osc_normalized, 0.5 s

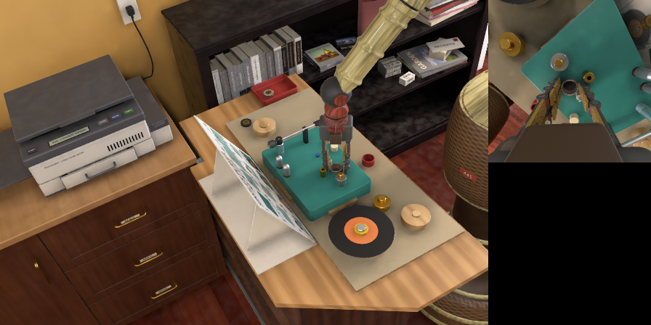R 549 -224 80, 0 0 -100, 72 -69 0, 40. Camera 1277 581 1207, -33 -63 -71, -81 57 -13

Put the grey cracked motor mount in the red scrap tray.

[-0.002, 0.001, 0.002, 0.000, 0.000, 0.000, 0.77]
